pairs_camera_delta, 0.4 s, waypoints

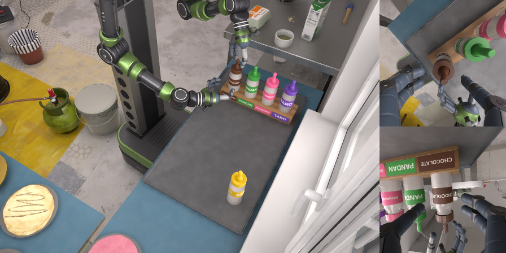R 155 -178 1422, 65 -46 61, -75 -52 41, 64, tips 0 -41 145, 12 40 147, -12 40 147. L 210 -291 1377, 1 61 79, 32 75 -58, 64, tips 0 41 146, 12 -40 146, -12 -40 147. Base. Camera 1137, -1 -61 -79

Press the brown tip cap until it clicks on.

R: position x=+1 y=+1 z=+0 grip=+1 thumb thumb_x=+0 thumb_y=+0 thumb_z=+0 index index_x=+0 index_y=+1 index_z=+0 middle middle_x=+0 middle_y=+1 middle_z=+0 | L: position x=+0 y=-22 z=-28 rotation rx=+0.3 ry=-0.1 rz=+0.1 grip=+1 thumb thumb_x=+0 thumb_y=+0 thumb_z=+0 index index_x=+0 index_y=+0 index_z=+0 middle middle_x=+0 middle_y=+0 middle_z=+0 | base forward=+0 left=+0 turn_left=+0.0
